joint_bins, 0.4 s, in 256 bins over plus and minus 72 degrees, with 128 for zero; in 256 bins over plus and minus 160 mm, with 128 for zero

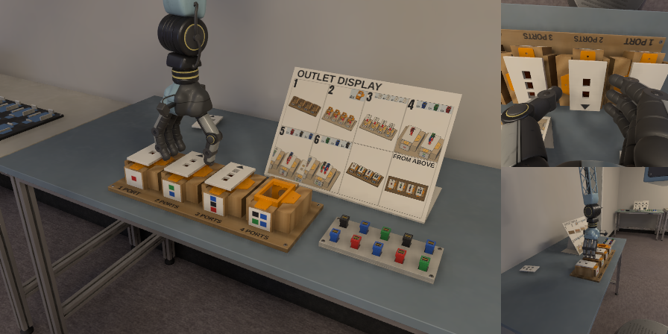R joints 1 67 -1 121 1 -8 -106, 514 -18 109, 0 -1 -100, -22 98 -1, 81, tips 0 -53 176, 30 51 178, 0 51 178, -30 51 178. Torso joints 852. Camera -120 -791 577, 66 60 -46, 68 -74 1

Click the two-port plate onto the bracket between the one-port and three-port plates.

124 128 119 127 128 127 129 137 128 128 128 128 128 128 128 128 128 128 128 128 128
